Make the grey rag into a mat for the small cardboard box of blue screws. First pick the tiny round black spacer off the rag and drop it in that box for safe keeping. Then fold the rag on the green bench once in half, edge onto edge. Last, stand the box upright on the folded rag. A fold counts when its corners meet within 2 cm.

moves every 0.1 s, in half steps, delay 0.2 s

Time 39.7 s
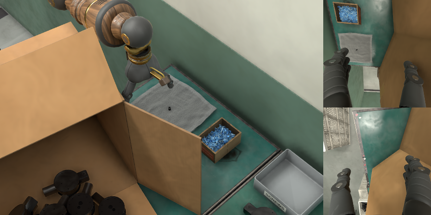C552 R330798382500600500576500565126t500425645i523574647m500574647r477574647e292746458 L466784487500600500424500435126t500576645i523426647m500426647r477426647e412745550

hold
L500498500i500498499r500498499
Li500490495r500490495
R500498502 Li500486493r500486493
Li500480489r500480489
Li500485491r500485491
Li500487491r500487491
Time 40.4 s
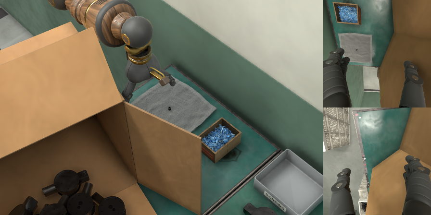C552 R330797382500600500576500565126t500425645i523574647m500574647r477574647e292746458 L466784487500600500424500435126t500576645i523416642m500426647r477416642e412745550

Li500491492r500491492
hold
Lt500499500m500501500
L502504508t500491500m500509500
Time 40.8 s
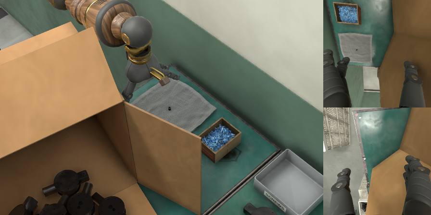C552 R330797382500600500576500565126t500425645i523574647m500574647r477574647e292746458 L466784487500600500424500435126t500576645i523401632m500426647r477401632e412745550

L507510520t500488500m500512500
L514518537t500489500m500511500
L523528555502500498500t500491499m500511499
L530534570t500492500m500511500
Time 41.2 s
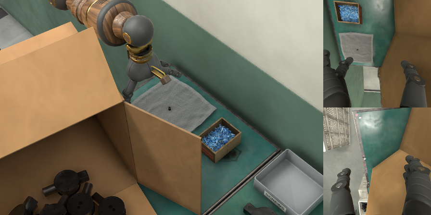C552 R330798382500600500576500565126t500425645i523574647m500574647r477574647e292746458 L467785490500600500424500435113t500567646i523398629m500436647r477398629e412746552

L532538578t500493500m500511500
L531540580t500494500m500512500
L531540580502500498500t500493499m500512496
L530538574t500493500m500512492
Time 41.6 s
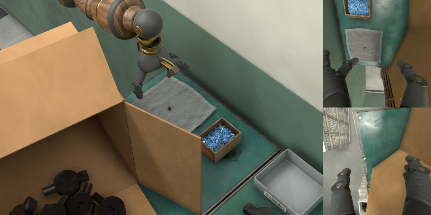C552 R330798382500600500576500565126t500425645i523574647m500574647r477574647e292746458 L473792503501600501424501435094t500559645i523398629m500447647r477398629e414753563

L528534568t500492500m500513485
L521526553500500498500t500491499m500511488
L514518537t500491496m500510492
L507510520t500490492m500510497
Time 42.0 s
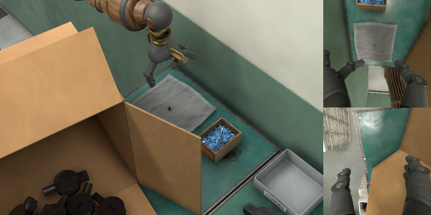C552 R330797382500600500576500565126t500425645i523574647m500574647r477574647e292746458 L480802521502600502424503435067t500551645i523398629m500466636r477398629e417759576

Lt500491489m500506499
Lt500488487m500506500
Lt500489490m500504500
Lt500491494
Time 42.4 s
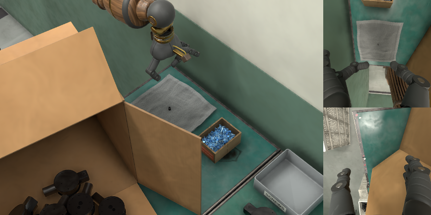C552 R330797382500600500576500565126t500425645i523574647m500574647r477574647e292746458 L482804525503600502424503435045t500538637i523398629m500476631r477398629e418760581

R500502500 L500502500t500493498
R500510500e500512500 L500510500t500495500e500510498
R500524500e500526500 L500524500t500496500m500501499e500526498
R500536500e500538500 L500536500t500494499i500501501m500506497r500501501e500538498
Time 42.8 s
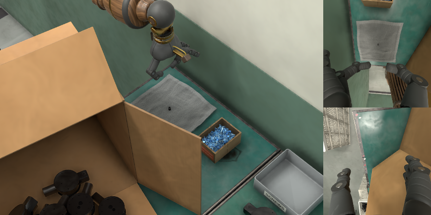C552 R330798382500600500576500565126t500425645i523574647m500574647r477574647e292746458 L482804525503600502424503435031t500528628i523398629m500479631r477398629e418760581

R500544500e500542500 L500544500t500500501i500500501m500501499r500500501e500542498
R500550500e500542502 L500550500t500497499i500501501m500506498r500501501e498542500
R500546500e500540500 L500546502t500494497i500504504m500510496r500504504e498540500
R500540502e500540500 L498540502t500499500i500499500m500497501r500499500e500540500
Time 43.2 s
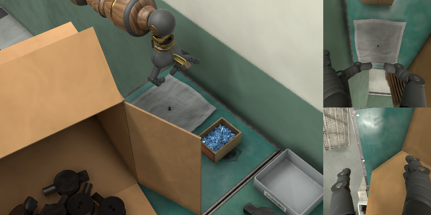C552 R330807382500600500576500565126t500425645i523574647m500574647r477574647e292754458 L482813525503600502424503435024t500524629i523397629m500482629r477397629e418767581

R498538502e500540500 L500538502t500500501e500540498
R498538500e500540500 L500538500i500498498r500498498e500540498
R500538500e500540500 L500538500e500540498
R500538500e500540500 L500538500m500499501e500540498
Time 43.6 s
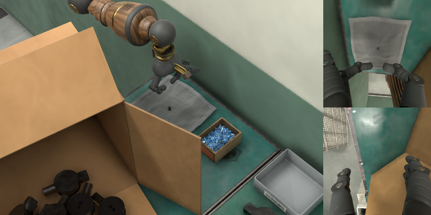C552 R330817382500600500576500565126t500425645i523574647m500574647r477574647e292762459 L482823525503600502424503435022t500521628i523398629m500482629r477398629e418776581

R500538500e500540500 L500538502i500497498r500497498e500540498
R500540500e500540500 L500540502e500540498
R500540502e500540500 L498538500i500498498r500498498e500540498
R500538502e500540500 L498538500e500540498
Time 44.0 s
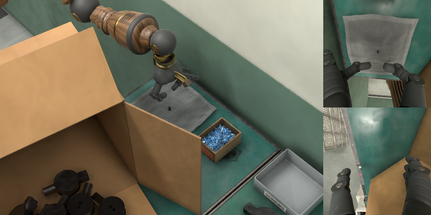C552 R330825382500600500576500565126t500425645i523574647m500574647r477574647e292771458 L482832525503600502424503435025t500522629i523399630m500479631r477399630e418785581

R498536500e500540500 L500536500e500540498
R498532500e498540500 L500534502e502540498
R500522500e498536498 L500524502e502536498
R500512500e500520500 Le502520498
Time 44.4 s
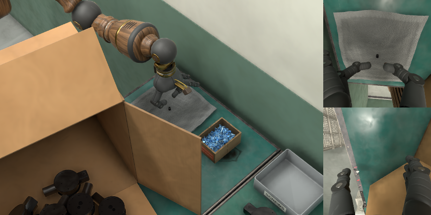C552 R330834382500600500576500565126t500425645i523574647m500574647r477574647e292780459 L482840525503600502424503435025t500522629i523397629m500480631r477397629e418794581

R500502500 L500500500
hold
hold
hold
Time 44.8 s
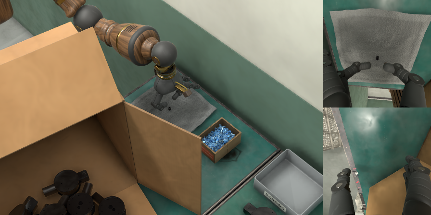C552 R330836382500600500576500565126t500425645i523574647m500574647r477574647e292785458 L482842525503600502424503435025t500522629i523397629m500480631r477397629e418799581

L500510500
L500518502
L500522502
L498524502
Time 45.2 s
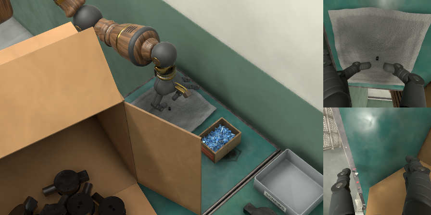C552 R330837382500600500576500565126t500425645i523574647m500574647r477574647e292785458 L482844525503600502424503435025t500522629i523397629m500480631r477397629e418799581

L498524502
L500524502
L500522502
L500518502
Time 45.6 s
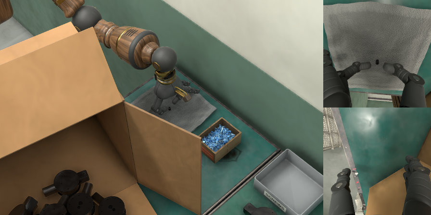C552 R330837382500600500576500565126t500425645i523574647m500574647r477574647e292785458 L482849525503600502424503435025t500522629i523397629m500480631r477397629e417800581

hold
hold
L498500500t500496500m500504500
Lt500495500m500505500
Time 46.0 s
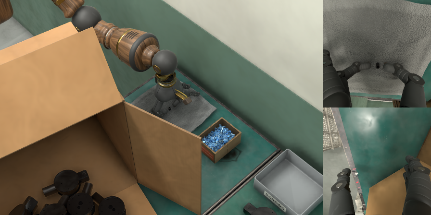C552 R330837382500600500576500565126t500425645i523574647m500574647r477574647e292785458 L482852525503600502424503435025t500522629i523397629m500480631r477397629e416800581

Lm500505500
Lt500496500m500505500
Lt500497500m500505500
Lt500497500m500505500
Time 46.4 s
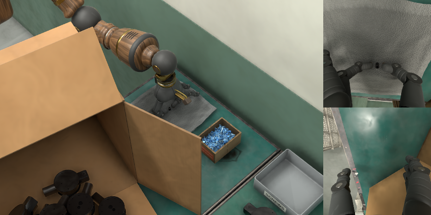C552 R330837382500600500576500565126t500425645i523574647m500574647r477574647e292785458 L481852525503600502424503435017t500519629i523397629m500484631r477397629e416801581

Lt500497500m500505500
Lt500496500m500505500
Lt500496500m500505500
Lt500500499m500501499
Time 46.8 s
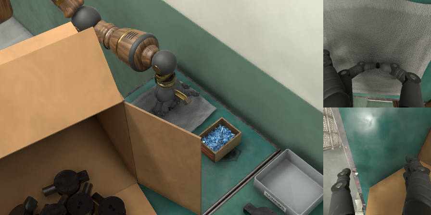C552 R330837382500600500576500565126t500425645i523574647m500574647r477574647e292785458 L481852525503600502424503435009t500516629i523397629m500489631r477397629e416801581

Lt500499498i500502502m500504497r500502502
Lt500495497i500506505m500508495r500506505
L500498500t500494497m500510495
L500490500i500506505r500506505
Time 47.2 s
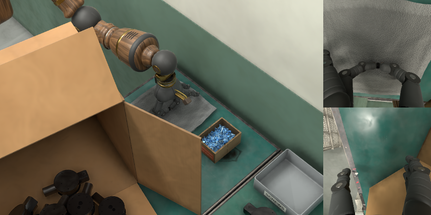C552 R330837382500600500576500565126t500425645i523574647m500574647r477574647e292785458 L481852525503600502424503435006t500514629i523398630m500491630r477398630e416801581

L500480500i500506505r500506505
L500476502i500506505r500506505
L500476502i500507505r500507505
L500476500
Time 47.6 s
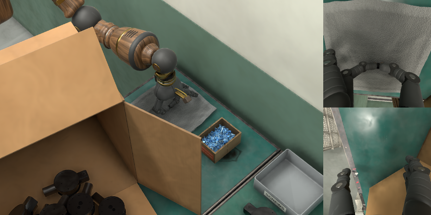C552 R330837382500600500576500565126t500425645i523574647m500574647r477574647e292785458 L482850525503600502424503435004t500514629i523404635m500492630r477404635e416800581

L500478500
L500488500i500503502r500503502
L500496500502500500500i500504502r500504502
hold
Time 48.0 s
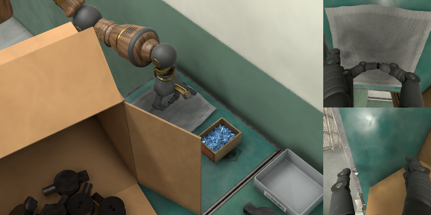C552 R330837382500600500576500565126t500425645i523574647m500574647r477574647e292785458 L482845525503600502424503435004t500514629i523411640m500492630r477411640e417800582

hold
L508492492496500498500i500504502r500504502
L517482483492500494500
L532470470487502489500i500504502r500504502
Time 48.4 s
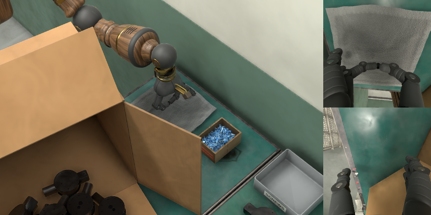C552 R330837382500600500576500565126t500425645i523574647m500574647r477574647e292785458 L482845525503600502424504435004t500514629i523415642m500492630r477415642e417799581

L543462456483502487500
L553460449481502485500i500503501r500503501
L557462443479504483500
L562472439477504481500i500503501r500503501
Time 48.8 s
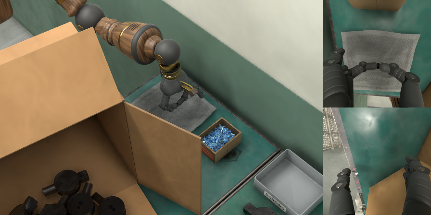C552 R330837382500600500576500565126t500425645i523574647m500574647r477574647e292785458 L488839519510599494424503435004t500514629i523419644m500492630r477419644e420796579

L564482438475502481500
L566494438475502481500
L564502440477502481500
L555510449479502483500
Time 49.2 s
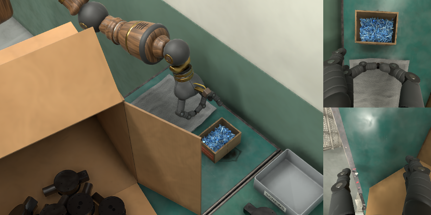C552 R330837382500600500576500565126t500425645i523574647m500574647r477574647e292785458 L502833505522595477423503436004t500514629i523422645m500492630r477422645e424790573

L544514459483502485500
L534522466487502489500
L526528471488502491500
L517526479492500492500
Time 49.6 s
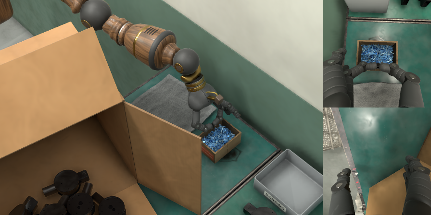C552 R330837382500600500576500565126t500425645i523574647m500574647r477574647e292785458 L516835492534586462422503438004t500514629i523422645m500492630r477422645e428781567

L511522485494500494500
L506512492
hold
hold
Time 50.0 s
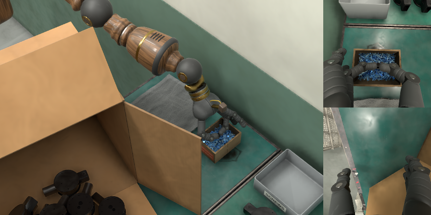C552 R330837382500600500576500565126t500425645i523574647m500574647r477574647e292785458 L520840488537582457422503438004t500514629i523422645m500492630r477422645e430774562

hold
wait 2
Lt500497499m500504498
Lt500499500m500501500
Lt500502500m500499500
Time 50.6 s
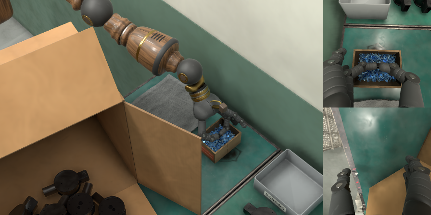C552 R330837382500600500576500565126t500425645i523574647m500574647r477574647e292785458 L520840488537582457422503438004t500514629i523422645m500492630r477422645e430773562

Lt500503500m500498500
Lt500504500m500497499
Lm500497499
Li500495498m500495500r500495498
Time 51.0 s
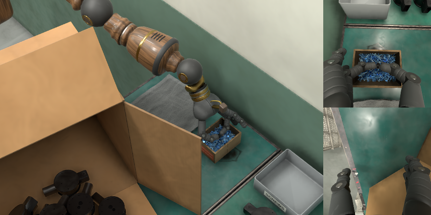C552 R330837382500600500576500565126t500425645i523574647m500574647r477574647e292785458 L520840488537582457422503438008t500516629i523422645m500490631r477422645e430773562

Lt500499500i500487493r500487493
Lt500499500i500486492r500486492
Li500487492m500499500r500487492
L498492504500494504500i500488491r500488491
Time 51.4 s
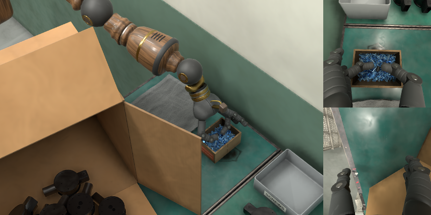C552 R330837382500600500576500565126t500425645i523574647m500574647r477574647e292785458 L520840488537582457422503438014t500517629i523415641m500486631r477415641e430773562

L494480506499484510500i500490492r500490492
L492472508499476516500i500492494r500492494
L491466510499472520500
L493464510499472520500
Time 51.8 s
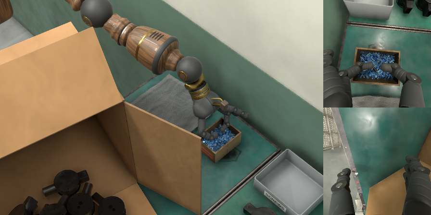C552 R330837382500600500576500565126t500425645i523574647m500574647r477574647e292785458 L519838488537584459427499432014t500517629i523401632m500485631r477401632e430774562

L493470510499474518500
L494478506499482512500
hold
hold
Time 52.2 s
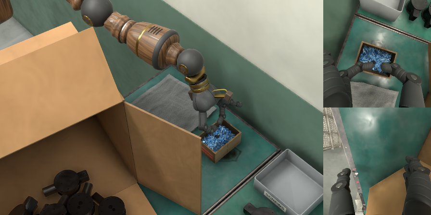C552 R330837382500600500576500565126t500425645i523574647m500574647r477574647e292785458 L518832490533588465442490419014t500517629i523397629m500485631r477397629e430773562

hold
Lt500502502m500498502
Lt500512511m500487510
Lt500533518m500466517
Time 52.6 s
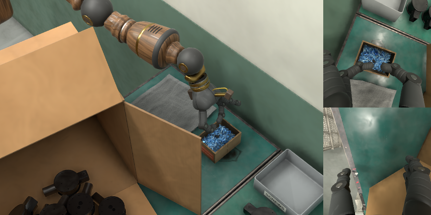C552 R330837382500600500576500565126t500425645i523574647m500574647r477574647e292785458 L517830491532589466444488418014t500517629i523398629m500485631r477398629e430773562

Lt500551515m500455515
Lt500548506m500458506
Lt500530499m500472499
Lt500516496m500484497
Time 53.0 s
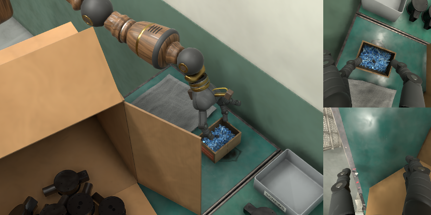C552 R330837382500600500576500565126t500425645i523574647m500574647r477574647e292785458 L517830491532589466444488418069t500543647i523398629m500456648r477398629e430773562

hold
hold
Lm500499500
hold
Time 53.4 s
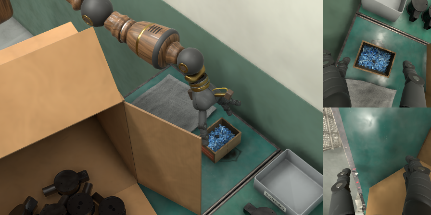C552 R330837382500600500576500565126t500425645i523574647m500574647r477574647e292785458 L517830491532589466444488418126t500574645i523398629m500427646r477398629e430773562

hold
hold
hold
hold
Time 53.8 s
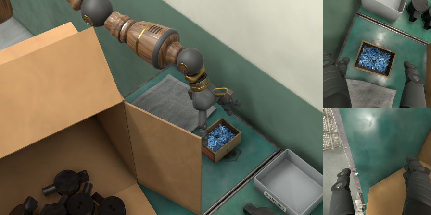C552 R330837382500600500576500565126t500425645i523574647m500574647r477574647e292785458 L517830491532589466444488418126t500576645i523398629m500426646r477398629e430773562

hold
hold
hold
hold
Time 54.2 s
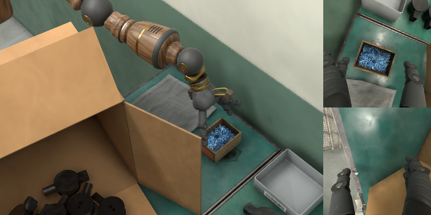C552 R330837382500600500576500565126t500425645i523574647m500574647r477574647e292785458 L517830491532589466444488418126t500576645i523398629m500426647r477398629e430773562

hold
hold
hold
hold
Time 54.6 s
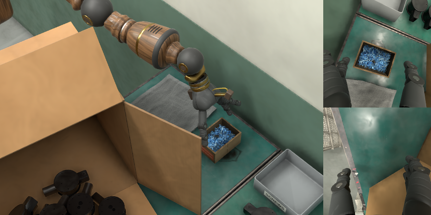C552 R330837382500600500576500565126t500425645i523574647m500574647r477574647e292785458 L517830491532589466444488418126t500576645i523398629m500426647r477398629e430773562

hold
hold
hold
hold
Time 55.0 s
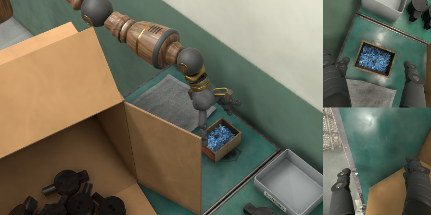C552 R330837382500600500576500565126t500425645i523574647m500574647r477574647e292785458 L517830491532589466444488418126t500576645i523398629m500426647r477398629e430773562

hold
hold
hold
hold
